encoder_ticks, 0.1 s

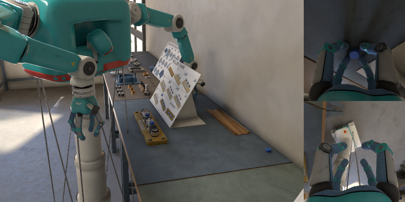R joints 73 64 -98 134 68 -67 -116, 293 -239 202, -1 0 -100, -90 -43 1, 44, tips 0 -29 123, 29 0 123, 0 29 123, -29 0 123. L joints 24 82 -109 61 -13 24 -108, 126 722 12, -1 1 -100, 76 -64 -1, 35, tips 0 24 123, 25 0 123, 0 -24 124, -25 0 123. Torso joints 667. Base. Camera 943 -758 597, -57 75 -34, 80 60 -1
2882,2772,929,3568,2824,1290,726,44,0,-29,123,29,0,123,0,29,123,-29,0,123,2326,2987,811,2744,1897,2316,815,35,0,24,123,25,0,123,0,-24,124,-25,0,123,667,0,0,2048

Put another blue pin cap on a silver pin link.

2882,2772,929,3568,2824,1290,726,44,0,-29,123,28,0,123,0,29,123,-29,0,123,2327,2987,811,2745,1897,2316,815,26,0,17,123,17,0,123,0,-16,123,-18,0,123,667,0,0,2048
